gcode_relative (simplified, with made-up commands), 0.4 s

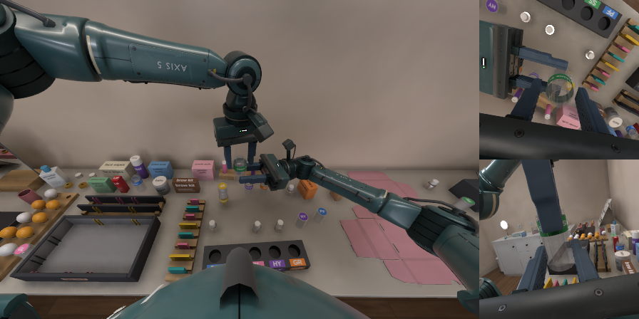R 423 -6 1078, -26 95 15, 96 27 1, 34. L 424 -1 1124, 0 0 -100, -27 96 0, 48. Base. Head 0 41. Camera 114 0 1405, 75 0 -66, 0 -100 0

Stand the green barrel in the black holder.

T1 G91 G1 X0.0 Y0.0 Z0.0 A0.0 B0.0 C0.0 S30.3
T2 G91 G1 X0.3 Y0.0 Z-7.0 A0.0 B-0.2 C-0.2 S47.8
